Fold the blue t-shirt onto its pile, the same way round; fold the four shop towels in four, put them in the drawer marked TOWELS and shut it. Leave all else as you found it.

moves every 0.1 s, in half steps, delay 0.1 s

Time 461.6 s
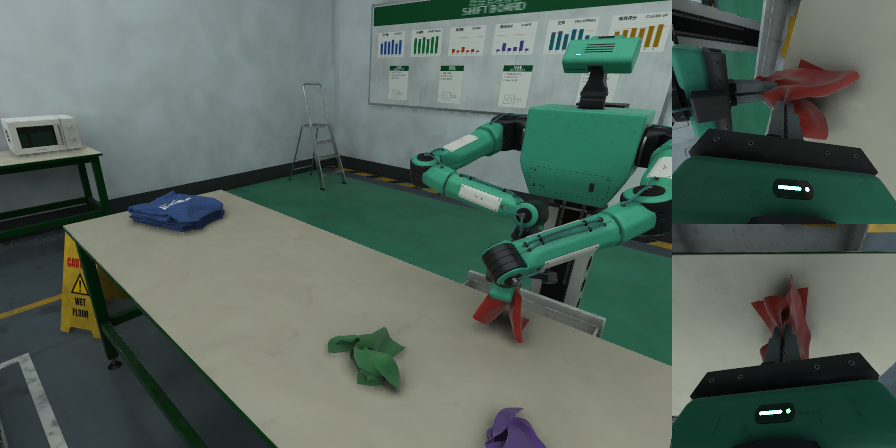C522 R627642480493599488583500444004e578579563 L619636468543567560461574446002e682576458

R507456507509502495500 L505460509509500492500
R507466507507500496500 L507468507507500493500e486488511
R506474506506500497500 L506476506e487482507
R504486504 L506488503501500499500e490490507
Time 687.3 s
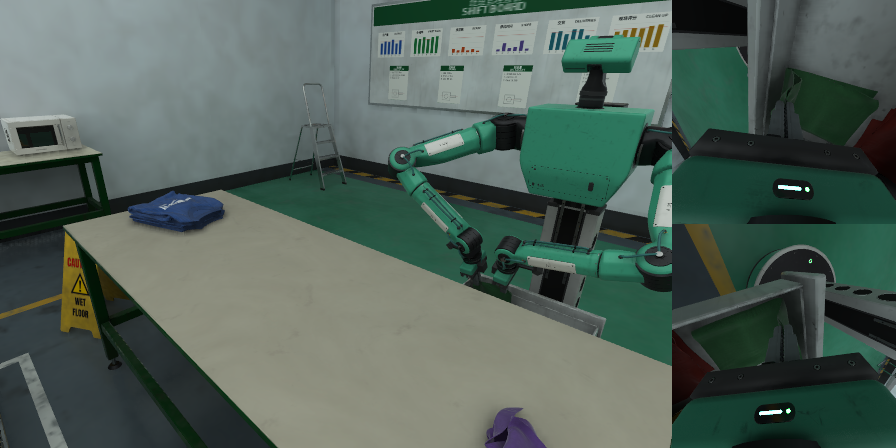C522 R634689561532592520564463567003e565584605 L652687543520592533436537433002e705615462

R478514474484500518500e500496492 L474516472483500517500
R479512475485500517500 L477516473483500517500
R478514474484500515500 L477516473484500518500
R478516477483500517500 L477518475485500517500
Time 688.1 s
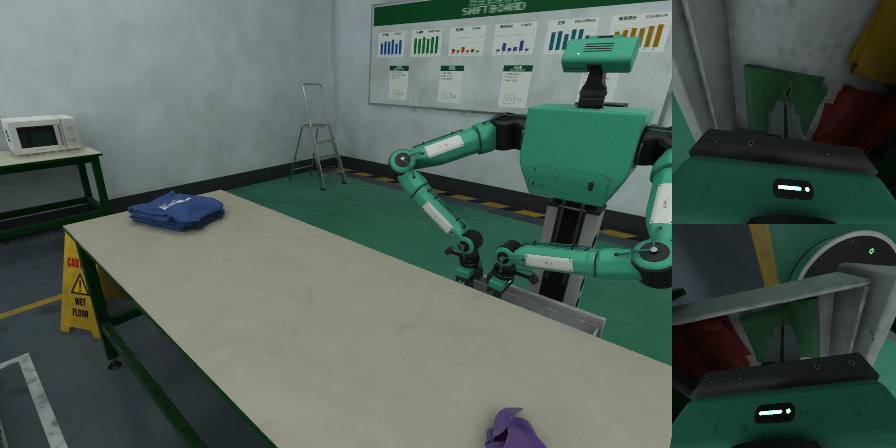C522 R624697551508600495569498572003e566587606 L641697531495600508430502428002e703614463

R486522483484500515500 L484524480484498515500
R488522484485500514500 L486524483485498514500
R490518490488500514500 L489522486488500514500
R493514493491500511500 L493516493491500511500
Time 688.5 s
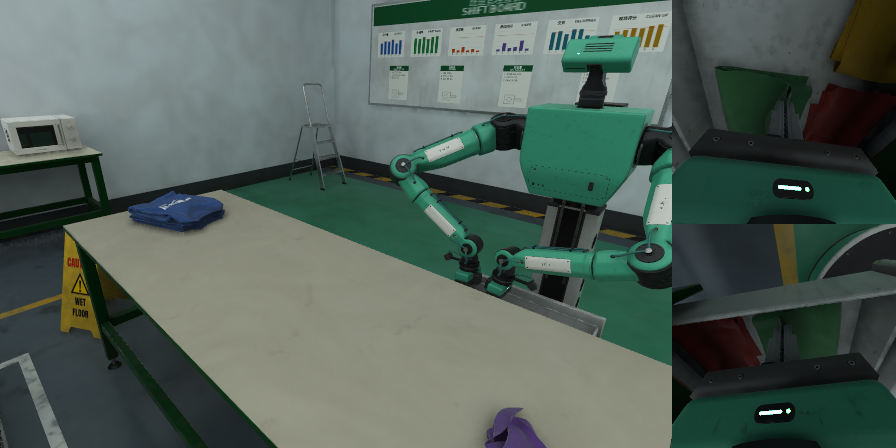C522 R621701548498599486569511572003e568592607 L638702528486599498431489428002e703616465

R497508494494500506500 L497510494494500506500
hold
R501500501499500501500
L501498501
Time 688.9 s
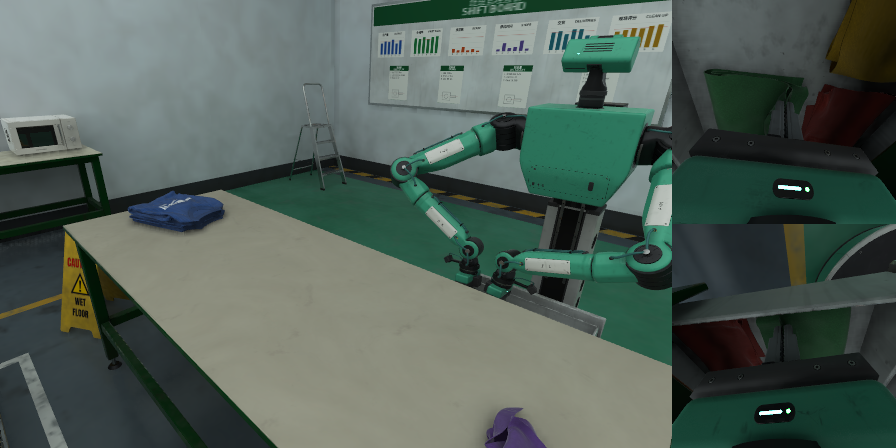C522 R621702547497599484569514572003e569594608 L637703527484599496431486429002e703616465

R503498500
hold
R501498499
R497500497497500503500 L499500496499500501500
R494502494496500504500e500500494 L496504493496500504500
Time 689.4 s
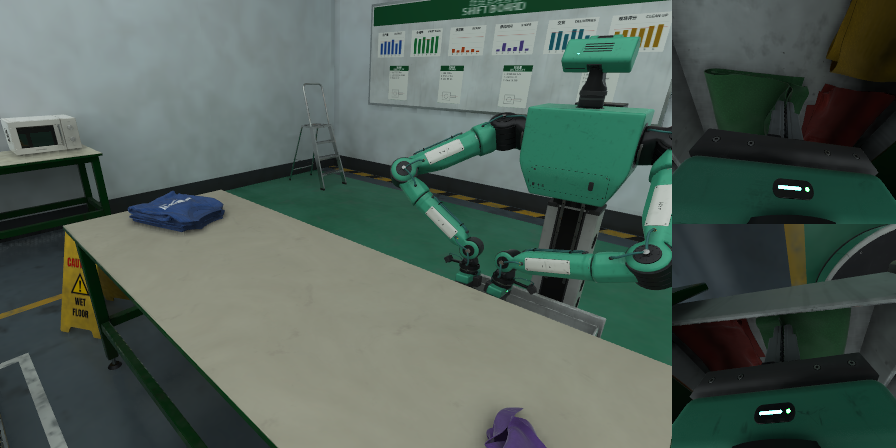C522 R621702547496599483568515571003e569594608 L637703527484599496431486429002e703616465

R493506493496500504500 L492506491494500506500
R492506488494500506500 L490506490494500506500
R492506488494500506500 L492506488494500506500
R493504490494500506500 L493506490494500506500
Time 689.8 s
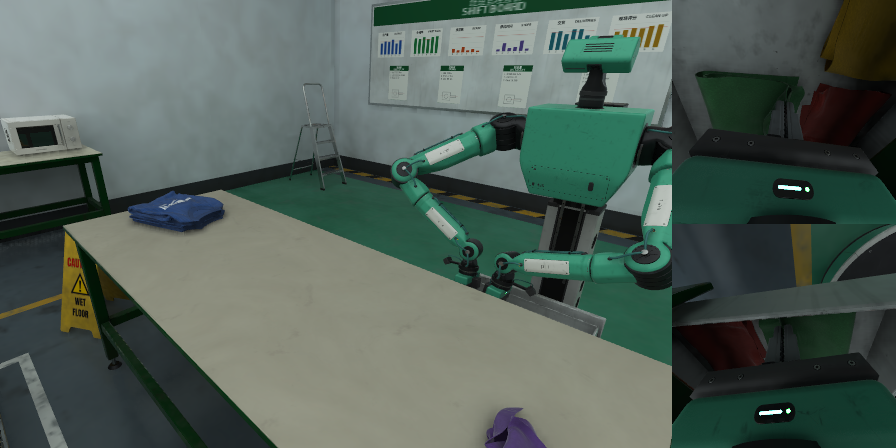C522 R619704545493598480568519571003e569595607 L635704525481598492432481429002e703617466

R494504494496500504500 L496506493
R496502496 L497502494498500504500
R499500499499502501500 L500500497
R501498499
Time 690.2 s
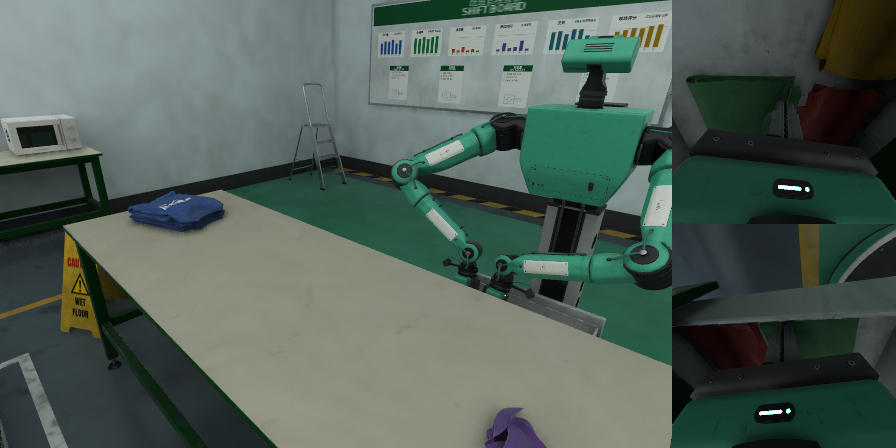C522 R617705544491597478567522570003e569596608 L634705524478597490432478430002e703617466

hold
hold
R501498499499500501510 L500498500499500501506
R501498499499500501511 L501498499499500501512
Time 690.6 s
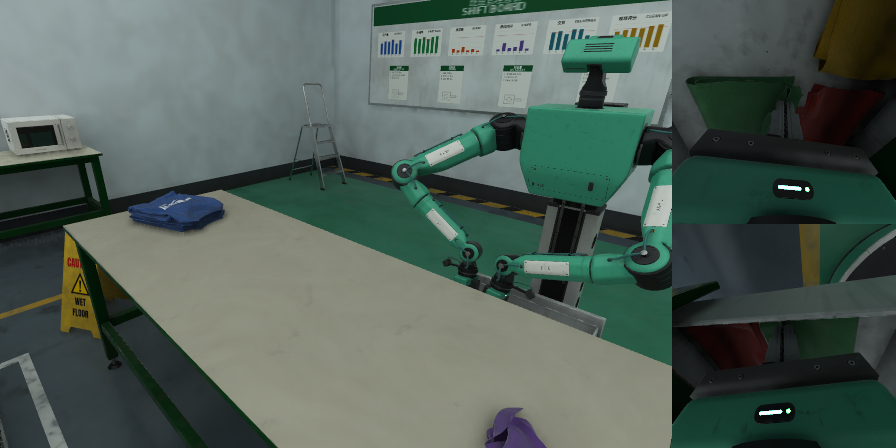C522 R617705543491597477568523570014e570596608 L634705524478597490433477430014e703617466

R500498500500500503500 L501498499499500501500
R499498499498498504500 L500498497497500503500
R495498491494498506500 L494498494496500504500
R489498486493500507500 L490498490493500507500
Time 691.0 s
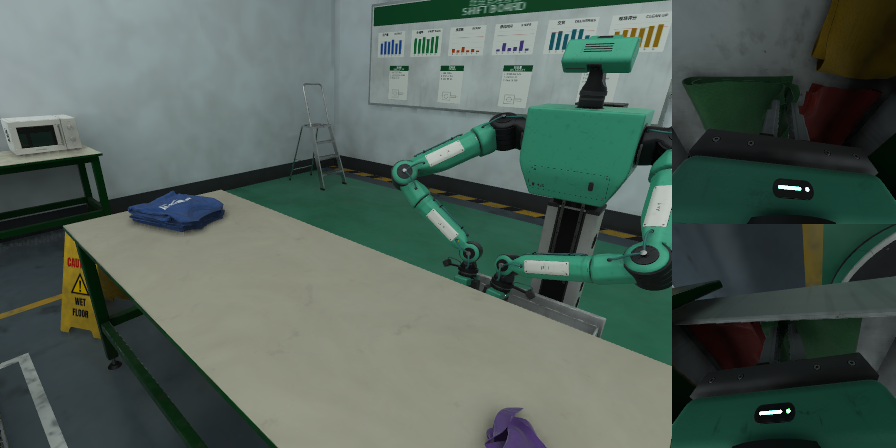C522 R617705543489596476567526570014e570597608 L633705523476596488433475430014e703617466

R483498483488500511500 L488498484488500511500e493496501
R485494481487500512504 L488494484487500512504
R492480488490500510500 L493478490490500510500
R499462496494500506503 L501462499
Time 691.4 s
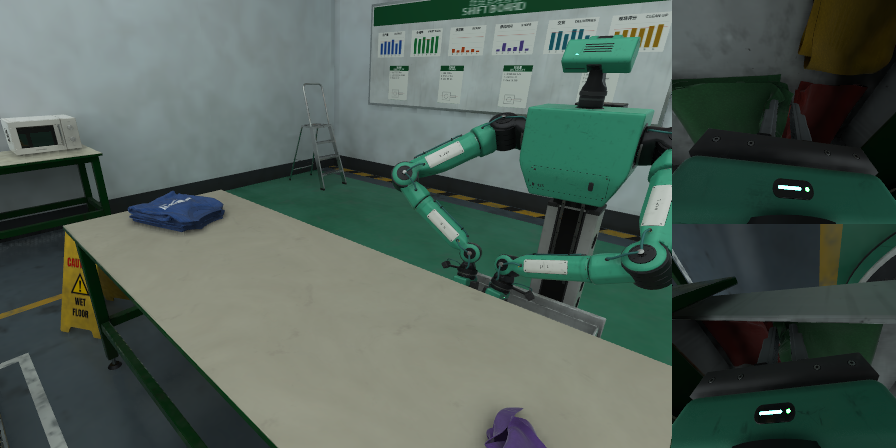C522 R614703539482593468565536567018e570598610 L631704520469593481435464433018e702616466

R501448499 L504450502497500503500
R503444500e486466502 L506444503499500501503
R501444501501500499500 L507444502501500499500
R504448502504500496503 L507448502504500496500
